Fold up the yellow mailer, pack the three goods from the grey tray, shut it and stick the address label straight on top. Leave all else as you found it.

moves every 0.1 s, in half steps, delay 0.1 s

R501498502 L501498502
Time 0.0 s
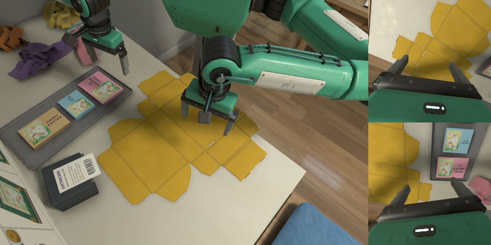C556 R443629385500600500410500545110e375587448 L517628333500600501410500543110e608584336

R501494502 L501494502
R501482502e502484499 L501480502e499486498
R501466502e500466500 L500464503e499464498
R501452504e500456500 L500452503e496454498
R501446504e502454499 L501446504e496454498
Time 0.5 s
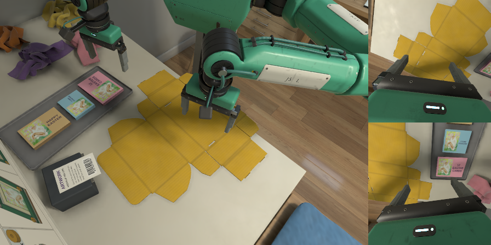C556 R443622385500600500410500545110e375580448 L517621333500600501410500543110e608577336

R501444502e500452497 L501444502e497454500
R501452502e500458497 L501452502e497458500
R501456502e500460497 L501458502e497460500
R501462502e500462497 L501462502e497462500
R501470502e500468500 L501470502e499468498
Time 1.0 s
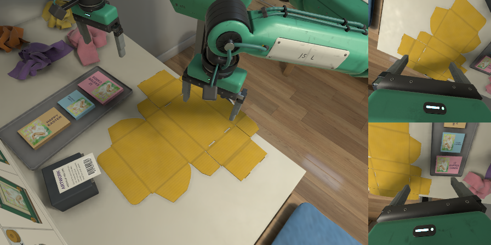C556 R443610385500600500410500545110e375570448 L517609333500600501410500543110e608567336

Re502482499 L501484502e499482498
hold
hold
hold
hold
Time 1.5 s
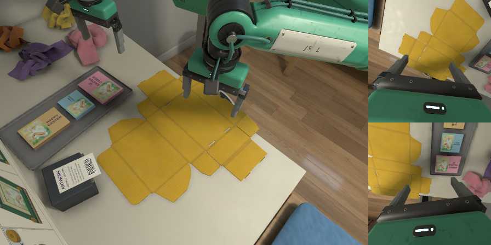C556 R443607385500600500410500545110e375566448 L517606332500600501410500543110e609562336

hold
B499505496
L500498503 B497516489
B494528480
B492539473
B491547467
